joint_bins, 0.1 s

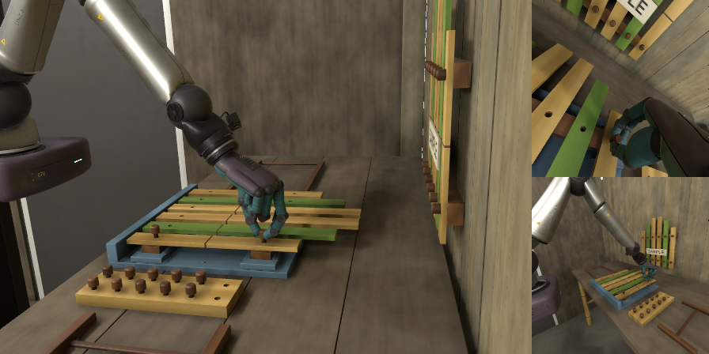R joints 12 42 1 98 5 2 -7, 625 -89 65, 0 0 -100, 99 -16 0, 8, tips 15 36 124, 24 58 125, 6 59 125, -10 42 56, -22 42 51. Torso joints 650. Base. Camera 837 -834 362, -25 93 -26, 97 25 -5

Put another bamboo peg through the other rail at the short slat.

128 128 128 128 128 128 128 24 128 125 128 128 130 127 128 130 128 128 128 128 128 128 128 128 128 128 128
